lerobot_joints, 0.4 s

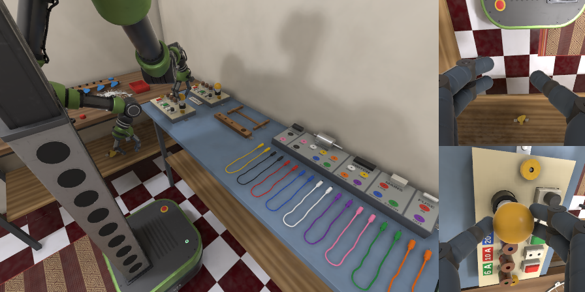R joints -54 37 52 -19 -69 -133, 459 268 899, -24 -3 -97, -95 -18 24, 35, tips 0 -26 145, 12 26 146, -12 26 146. L joints -7 -39 104 0 -104 0, 104 220 739, 0 0 -100, -99 12 0, 40, tips 0 29 145, 12 -28 147, -12 -28 146. Torso joints 716. Base. Camera -30 -646 1413, 48 58 -65, 77 -64 0
{"right_j1.pos": -53.8, "right_j2.pos": 36.8, "right_j3.pos": 52.0, "right_j4.pos": -18.7, "right_j5.pos": -69.0, "right_j6.pos": -133.0, "right_grip.pos": 28, "right_thumb_x.pos": 0.0, "right_thumb_y.pos": -26.1, "right_thumb_z.pos": 144.7, "right_index_x.pos": 11.5, "right_index_y.pos": 26.4, "right_index_z.pos": 146.4, "right_middle_x.pos": -11.5, "right_middle_y.pos": 26.3, "right_middle_z.pos": 146.4, "left_j1.pos": -7.1, "left_j2.pos": -39.2, "left_j3.pos": 103.8, "left_j4.pos": 0.0, "left_j5.pos": -104.0, "left_j6.pos": 0.3, "left_grip.pos": 32, "left_thumb_x.pos": 0.0, "left_thumb_y.pos": 29.2, "left_thumb_z.pos": 145.3, "left_index_x.pos": 11.5, "left_index_y.pos": -27.7, "left_index_z.pos": 146.7, "left_middle_x.pos": -11.5, "left_middle_y.pos": -28.4, "left_middle_z.pos": 146.4, "t1.pos": 716.0, "forward.pos": 0.0, "left.pos": 0.0, "turn_left.pos": 0.0}

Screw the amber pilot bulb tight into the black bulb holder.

{"right_j1.pos": -54.9, "right_j2.pos": 40.9, "right_j3.pos": 44.5, "right_j4.pos": -26.9, "right_j5.pos": -91.9, "right_j6.pos": -75.1, "right_grip.pos": 16, "right_thumb_x.pos": 0.0, "right_thumb_y.pos": -12.1, "right_thumb_z.pos": 140.8, "right_index_x.pos": 11.5, "right_index_y.pos": 12.5, "right_index_z.pos": 142.4, "right_middle_x.pos": -11.5, "right_middle_y.pos": 13.3, "right_middle_z.pos": 142.5, "left_j1.pos": -7.0, "left_j2.pos": -39.2, "left_j3.pos": 103.9, "left_j4.pos": -0.1, "left_j5.pos": -104.0, "left_j6.pos": 0.2, "left_grip.pos": 32, "left_thumb_x.pos": 0.0, "left_thumb_y.pos": 29.4, "left_thumb_z.pos": 145.1, "left_index_x.pos": 11.5, "left_index_y.pos": -27.5, "left_index_z.pos": 146.8, "left_middle_x.pos": -11.5, "left_middle_y.pos": -28.4, "left_middle_z.pos": 146.3, "t1.pos": 715.9, "forward.pos": 0.0, "left.pos": 0.1, "turn_left.pos": 0.0}
